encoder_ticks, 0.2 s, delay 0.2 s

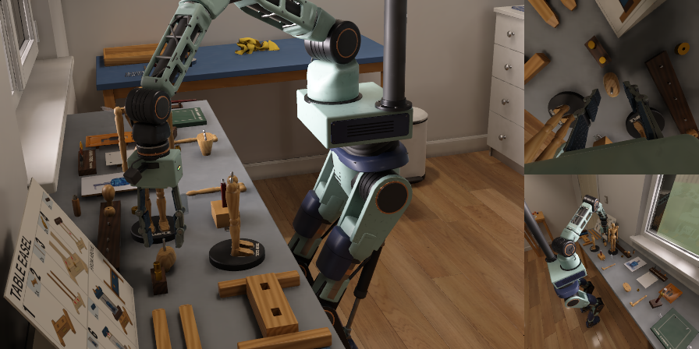R joints -26 55 17 77 -18 51 -22, 512 356 73, 0 0 -100, 94 -35 0, 54. Torso joints 377. Base. Camera 561 1679 723, -18 -91 -37, -98 21 -5
1754,2678,2246,2919,1838,2627,1799,54,377,0,0,2048

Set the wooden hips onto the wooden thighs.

1747,2725,2234,2915,1828,2582,1805,54,377,0,0,2048
